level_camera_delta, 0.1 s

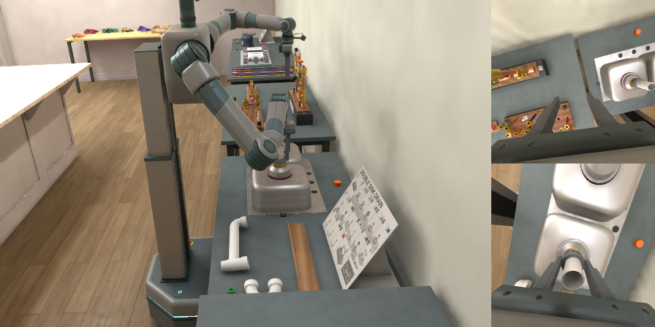R 117 785 1750, 0 100 0, 99 0 14, 56. L 204 558 2351, 0 100 0, -10 0 -99, 67. Base. Camera 984, -2 42 91, 100 4 0

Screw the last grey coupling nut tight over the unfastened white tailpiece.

R501500500499501500490 L500500500 B500500500
